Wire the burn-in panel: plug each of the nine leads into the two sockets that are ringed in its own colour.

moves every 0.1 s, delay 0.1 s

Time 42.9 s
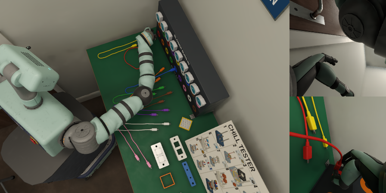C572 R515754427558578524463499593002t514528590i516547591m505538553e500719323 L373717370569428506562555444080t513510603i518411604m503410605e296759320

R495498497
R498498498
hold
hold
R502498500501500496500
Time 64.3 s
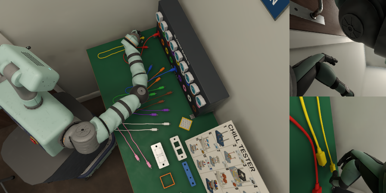C572 R498763429559577524463500593009t515524590i515555591m506536562e496724326 L372717370569428506562555444080t513510603i518411604m503410605e296759320

R499499499
R500502501
R501505503501499500500
R501506502
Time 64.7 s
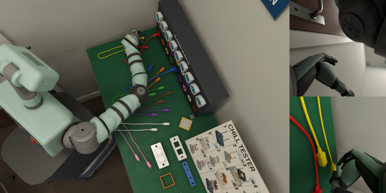C572 R498764430559577525462500592010t515524590i515555591m506536562e495725326 L372717370569428506562555444080t513510603i518411604m503410605e296759320

R501506500
R500503499
hold
hold
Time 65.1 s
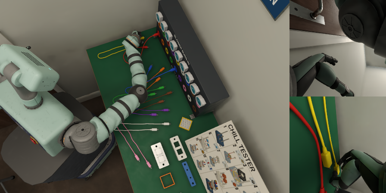C572 R498766430559577525462499592010t515523590i515555591m506536562e494726326 L372717370569428506562555444080t513510603i518411604m503410605e296759320

Rt500503500i500498500
Rt500505500i500495500
hold
Ri501495500
Ri501495500
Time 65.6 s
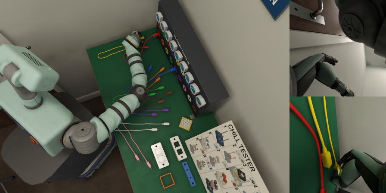C572 R498766430559577525462499592004t515527591i515551592m506536562e494726326 L372717370569428506562555444080t513510603i518411604m503410605e296759320

Rt500501498i501496498
Rt501510494i502489493m500500498
Rt503519488i504483487m500500497
Rt503520487i504482486
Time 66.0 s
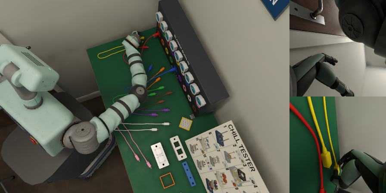C572 R498766430559577525462499592003t515528590i515549591m506537560e494726326 L372717370569428506562555444080t513510603i518411604m503410605e296759320

Rt503522487i505480486m500500497
Rt503522486m500500497
hold
Ri505480485m500500497
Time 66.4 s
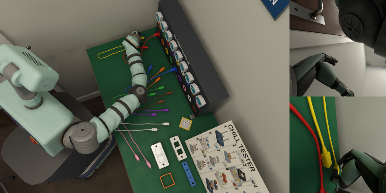C572 R498766430559577525462499592002t515528590i515549592m506537557e494726326 L372717370569428506562555444080t513510603i518411604m503410605e296759320

hold
hold
R500493499m500500498
R500487498
R501477495
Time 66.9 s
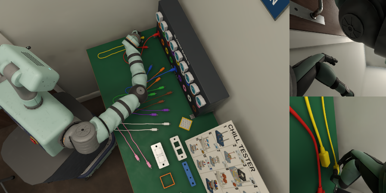C572 R498765430559577525462499592002t516528591i515549592m506537554e494725326 L373717371569428506562555444080t513510603i518411604m503410605e296759320

R503469488
R508471474t502522485m500501499
R514477461
R519485455e529492462
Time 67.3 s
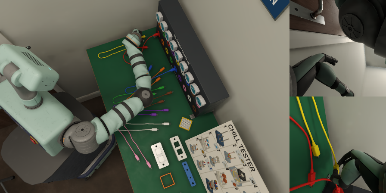C572 R501753422559576525462499592003t516528591i515549592m506537553e501721321 L372717371569428506562555444080t513510603i518411604m503410605e296759320

R523492454499501500500
R527499455
R530503460
R532505473
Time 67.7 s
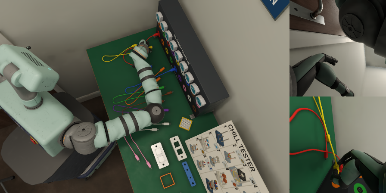C572 R513752401560576525462500593003t516528591i515549592m506538553e514718298 L373717370569428506562555444080t513510603i518411604m503410605e296759321

R532506485
R524505495
R514501501
R506499501
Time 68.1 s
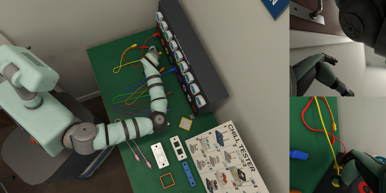C572 R524754398559577524462500593003t516528591i515549592m506538553e516718293 L373717370569428506562555444080t513510603i518411604m503410605e296759321

hold
hold
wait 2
R499499500
R498499500
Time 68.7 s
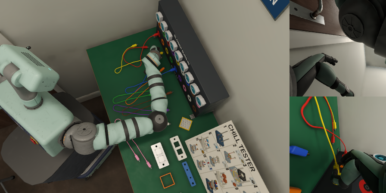C572 R525754398559577524462500593003t516528591i515549592m506538553e516718294 L373717370569428506562555444080t513510603i518411604m503410605e296759320

hold
hold
hold
R502498501500499501500
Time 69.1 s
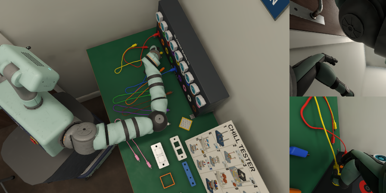C572 R524754398560577524462500593003t516528591i515549592m506538553e516718294 L373717370569428506562555444080t513510603i518411604m503410605e296759320

R505497502500499502500
R506497503500499502500
R506498503500498502500
R506499502500499502500
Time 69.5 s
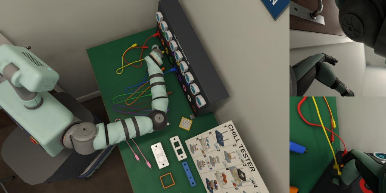C572 R527754399557578525461499592003t516528591i515549592m506538553e515717294 L373717370569428506562555444080t513510603i518411604m503410605e296759320

R506499501
R506498501
R505498501
R507499500
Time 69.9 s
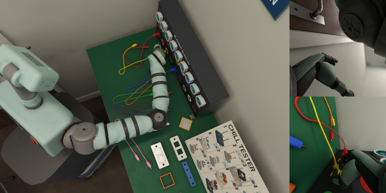C572 R529754400556579525460499592003t516528591i515549592m506538553e515717295 L372717370569428506562555444080t513510603i518411604m503410605e296759320

R509499500
R511500500
R511500500
R508500499
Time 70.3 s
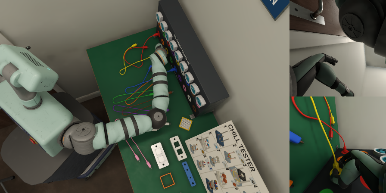C572 R531754401555579526460499592003t517528590i515549592m506538553e515717296 L372717370569428506562555444080t513510603i518411604m503410605e296759321

R506500498
Rt499521486i505479484
hold
hold
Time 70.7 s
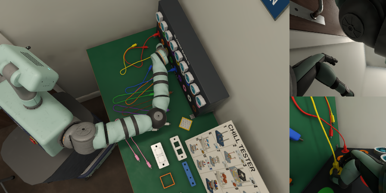C572 R532754401556579526460499592002t517529590i515550592m506538553e515717297 L372717371569428506562555444080t513510603i518411604m503410605e296759321

hold
R502499499t499512493i502487492
R500498500t500501499i500498499
Rt500499500i499501500
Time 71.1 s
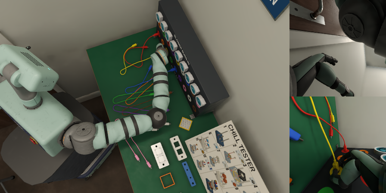C572 R532754401556579525460499592002t517529590i517549592m506538553e515717297 L372717370569428506562555444080t513510603i518411604m503410605e296759321

R499498500t500498500i497502500
R498498499t500497500i499503500
R497498498t500497500i499503500
R491499496t499493500i499506499m500499503
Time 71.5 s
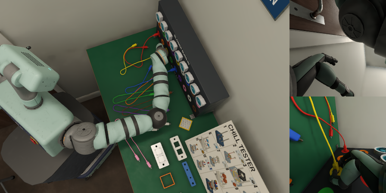C572 R532754401556579525460499592006t517526590i515552592m506538553e515717297 L373717370569428506562555444080t513510603i518411604m503410605e296759321

R486500493t498503501i500496500m500499510
R486503493
R488505495t499504500i501495500
R493504497t500502500i501494500
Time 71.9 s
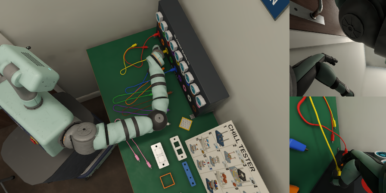C572 R527755399556579525460499592004t515527591i515550592m506536561e515718295 L373717370569428506562555444080t513510603i518411604m503410605e296759320

R497502499t500502500i501494500
hold
R500499499t500503500i501495499
Rt499504499i500497499
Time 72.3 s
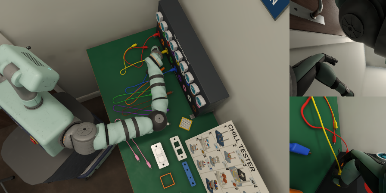C572 R526757399556579525460499592000t515529591i516544592m506537562e515719294 L373717370569428506562555444080t513510603i518411604m503410605e296759320

Rt500504499
Rt500505500
hold
R501498500t500504500
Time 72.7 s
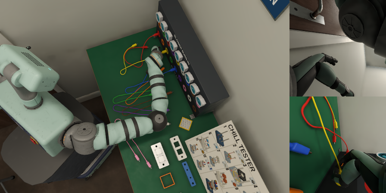C572 R526757399556579525460499592000t515532591i516542592m506537563e515719294 L373717370569428506562555444080t513510603i518411604m503410605e296759320

R503498501t500501499i500498499
R504498500t500502498i500497498m500500498
R505498500i501497498m500500497
R507499500t501510494i502490493
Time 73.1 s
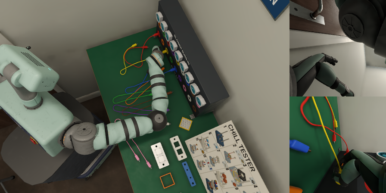C572 R527757399556579525460499592000t515533590i516543591m506537562e515719294 L372717370569428506562555444080t513510603i518411604m503410605e296759320

R508499500t502517488i504484487m500500497
R509499500t503521485i505481484m500500497
R511499500i504481484
Rm500500497
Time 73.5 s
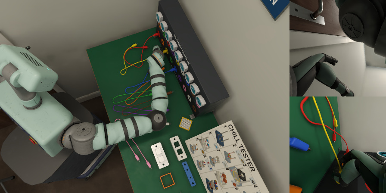C572 R528757399555579526460499592000t516534590i517542590m506537558e515719295 L372717370569428506562555444080t513510603i518411604m503410605e296759321

hold
Rm500500497
hold
R510499499m500500498
R506498499500500500500t501513491i502489491m500500501
R501498500t499498498i500504499m500500505
